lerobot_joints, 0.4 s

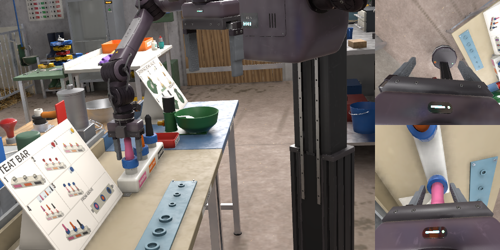R joints 33 88 -75 103 -48 -10 -113, 299 -459 109, 0 0 -100, -55 84 0, 63. L joints 140 34 -126 105 -76 37 152, 467 181 482, 0 0 -100, 0 -100 0, 110. Torso joints 904. Base. Camera 1075 862 639, -59 -76 -28, -77 63 -9
{"right_j1.pos": 32.6, "right_j2.pos": 87.9, "right_j3.pos": -75.1, "right_j4.pos": 102.6, "right_j5.pos": -48.3, "right_j6.pos": -10.0, "right_j7.pos": -112.5, "right_grip.pos": 57, "left_j1.pos": 139.8, "left_j2.pos": 34.4, "left_j3.pos": -125.5, "left_j4.pos": 105.2, "left_j5.pos": -76.4, "left_j6.pos": 37.0, "left_j7.pos": 152.4, "left_grip.pos": 100, "t1.pos": 904.2, "forward.pos": 0.0, "left.pos": 0.0, "turn_left.pos": 0.0}

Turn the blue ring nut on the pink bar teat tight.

{"right_j1.pos": 32.6, "right_j2.pos": 87.9, "right_j3.pos": -75.1, "right_j4.pos": 102.6, "right_j5.pos": -48.3, "right_j6.pos": -10.1, "right_j7.pos": -112.5, "right_grip.pos": 40, "left_j1.pos": 139.8, "left_j2.pos": 34.4, "left_j3.pos": -125.5, "left_j4.pos": 105.2, "left_j5.pos": -76.4, "left_j6.pos": 37.0, "left_j7.pos": 152.4, "left_grip.pos": 100, "t1.pos": 904.2, "forward.pos": 0.0, "left.pos": 0.0, "turn_left.pos": 0.0}
